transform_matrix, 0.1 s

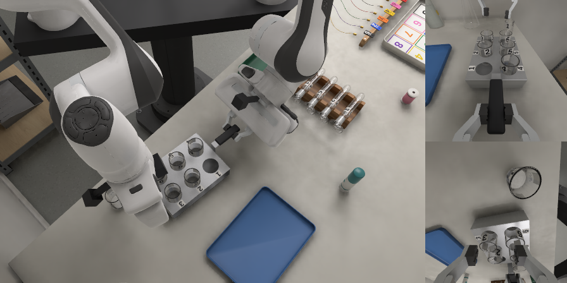R 766 -102 903, 0 13 -99, -96 -28 -4, 50. L 646 103 861, 45 -76 -47, -86 -51 0, 20. Camera 1028 -18 1589, -44 9 -89, 17 99 1
right matrix: 0.284 -0.959 0.002 0.766 -0.951 -0.281 0.130 -0.102 -0.124 -0.039 -0.992 0.903; gripper: 0.050
left matrix: 0.242 -0.860 0.449 0.646 -0.409 -0.510 -0.757 0.103 0.880 -0.001 -0.475 0.861; gripper: 0.020

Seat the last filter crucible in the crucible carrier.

right matrix: 0.425 -0.905 -0.007 0.763 -0.901 -0.423 0.098 -0.119 -0.092 -0.036 -0.995 0.904
left matrix: 0.242 -0.860 0.450 0.646 -0.408 -0.511 -0.757 0.103 0.880 -0.001 -0.474 0.861; gripper: 0.000
